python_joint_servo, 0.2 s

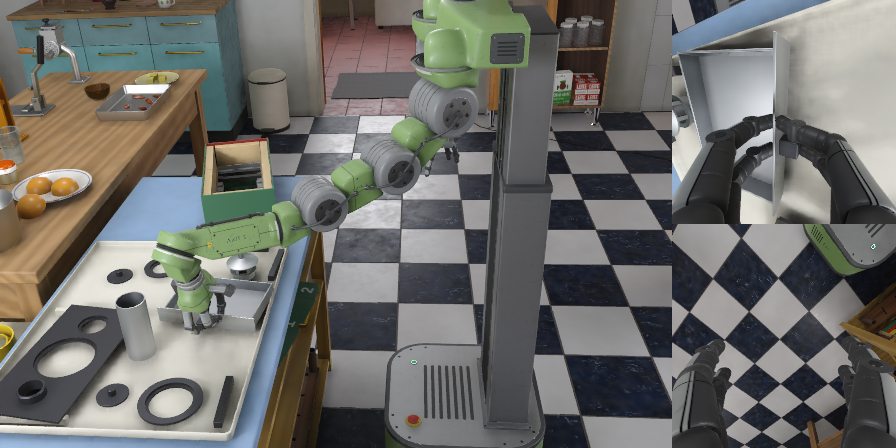R joints 92 -17 61 54 139 121 0, 65 -596 725, 0 0 -100, 69 72 0, 126, tips 18 -74 147, 18 74 147, -18 74 147, -18 -74 147. L joints 30 50 12 31 67 -134 -76, 589 408 817, -5 -37 -93, 13 92 -37, 0, tips 19 -3 141, 18 -15 145, -18 -15 146, -18 24 146. Torso joints 642. Base. Camera 135 1638 1756, 11 -86 -49, -99 -10 -5
right.servo_j([1.613, -0.300, 1.069, 0.934, 2.418, 2.111, 0.000])
right.gripper.move(0.126)
right.move_thumb(0.018, -0.074, 0.147)
right.move_index(0.018, 0.074, 0.147)
right.move_middle(-0.018, 0.074, 0.147)
right.move_ring(-0.018, -0.074, 0.147)
left.servo_j([0.527, 0.875, 0.208, 0.536, 1.175, -2.337, -1.327])
left.gripper.move(0.000)
left.move_thumb(0.019, -0.003, 0.141)
left.move_index(0.018, -0.015, 0.145)
left.move_middle(-0.018, -0.015, 0.146)
left.move_ring(-0.018, 0.024, 0.146)
torso.move(0.642)
base.move(0.000, 0.000, 0.000)

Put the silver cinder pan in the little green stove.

left.servo_j([0.529, 0.863, 0.242, 0.529, 1.204, -2.371, -1.302])
left.move_thumb(0.019, -0.016, 0.133)
left.move_index(0.018, 0.017, 0.127)
left.move_middle(-0.018, 0.019, 0.126)
left.move_ring(-0.018, -0.015, 0.127)
